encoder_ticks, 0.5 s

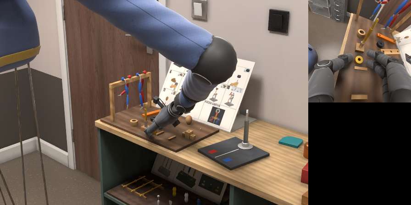R joints 34 56 -73 96 -25 7 108, 666 -203 41, 26 72 -65, 96 -11 27, 37, tips 0 -31 177, 15 29 178, -15 29 178. Torso joints 920. Base. Camera -769 -1289 825, 75 56 -35, 60 -80 -1
2436,2686,1221,3141,1759,2123,3276,37,0,-31,177,15,29,178,-15,29,178,920,0,0,2048

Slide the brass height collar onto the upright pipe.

2436,2686,1221,3142,1760,2122,3276,5,0,-15,176,15,29,178,-15,19,178,920,0,0,2048
